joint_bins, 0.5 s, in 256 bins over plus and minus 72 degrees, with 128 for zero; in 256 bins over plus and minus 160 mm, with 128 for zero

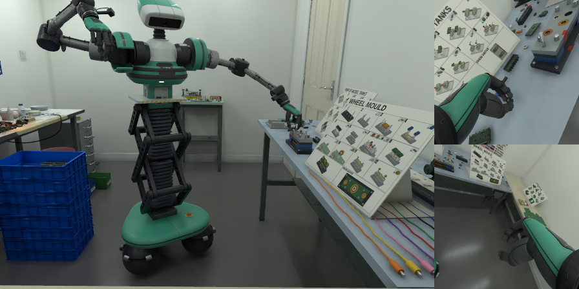R joints 73 113 -38 130 111 -72 11, 335 -344 1203, 1 0 -100, 97 26 1, 24, tips 15 27 125, 23 66 126, 6 67 125, -10 40 66, -21 39 59. L joints 8 80 -25 85 55 -38 45, 464 578 845, 0 0 -100, -88 -48 0, 7, tips 15 -36 124, 24 -58 125, 6 -58 126, -10 -41 59, -22 -40 53. Torso joints 301. Base. Camera 1538 -594 1164, -81 52 -26, 53 85 2

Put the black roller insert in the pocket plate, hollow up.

128 128 128 128 128 128 128 63 128 128 128 128 128 128 128 128 128 128 128 128 128 128 128 159 109 129 131 116 93 122 0 128 128 128 128 128 128 128 128 128 128 128 128 128 128 128 128 128 128 128
